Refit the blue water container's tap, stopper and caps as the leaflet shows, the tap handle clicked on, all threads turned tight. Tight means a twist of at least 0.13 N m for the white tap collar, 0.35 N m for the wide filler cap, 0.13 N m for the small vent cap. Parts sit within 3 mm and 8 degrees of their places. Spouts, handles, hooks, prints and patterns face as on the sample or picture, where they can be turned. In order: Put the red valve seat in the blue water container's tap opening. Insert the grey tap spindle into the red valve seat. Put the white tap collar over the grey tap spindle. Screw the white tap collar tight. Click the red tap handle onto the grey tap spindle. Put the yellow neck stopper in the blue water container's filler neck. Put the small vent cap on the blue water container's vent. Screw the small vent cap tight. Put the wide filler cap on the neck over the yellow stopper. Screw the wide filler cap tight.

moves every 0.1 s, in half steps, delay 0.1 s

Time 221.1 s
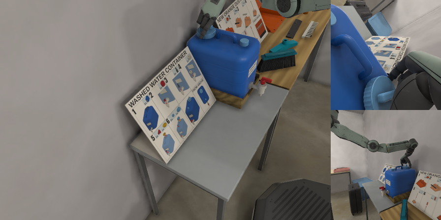C546 R532661529470594517451500413055t519507649i519611650m508553589r487548579e598608472

R498500500500512500500t500505500i500501500
R498500498500524500500t500501500i500497500
R499500496500536500500t500506500i500490501m500500499r500500499
R499500496500546500500t501513500i501485501m500500496r500500496
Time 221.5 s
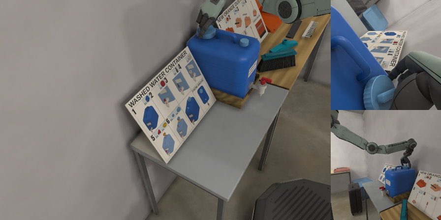C546 R531661529473594520440500420052t519510649i519611650m508553589r487548579e600612469

R497500495500552500500t501517499i501483501
R496500497500554500500m500500496r500500496
R498500498502542500500t501517499i501483500m500500496r500500497
R498500498502528500500m500500496r500500497
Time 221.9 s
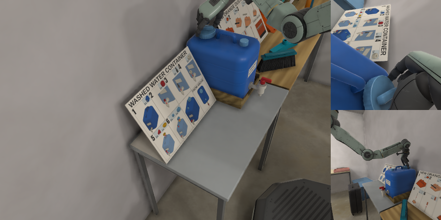C546 R531661528483594529415500448050t519511649i520608650m508553584r487548574e603626460

R498500500500514502500m500500496r500501497
hold
R500500500500500500500i501484500m500500496r500501497
hold
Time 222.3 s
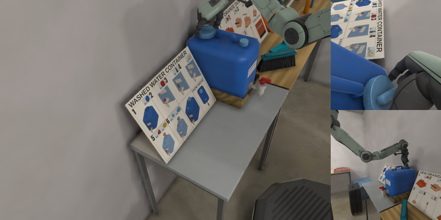C546 R531661528485594530410500456050t519511649i520608650m508553580r487549571e604630456

R500500500500502500500t502517499m500501497r500501498
R500500500500514500500
R498500500500528500500m500501499r500502498
R496500499498544500500
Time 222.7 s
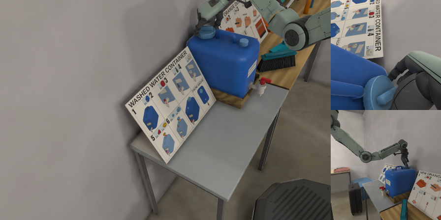C546 R531661528489594532406500466050t519511649i520608650m508554576r487551568e604632454

R496500499494558499500
R496500501486562499500
R497498504480558500500
R497498505481546502500
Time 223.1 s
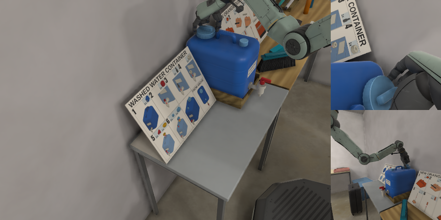C546 R531661528501597526400500504050t519511649i520608650m508554576r487552567e604635449

R499500506485532503500
R500500502492516500500
R500500500498506500500
Rt504517499i499484500
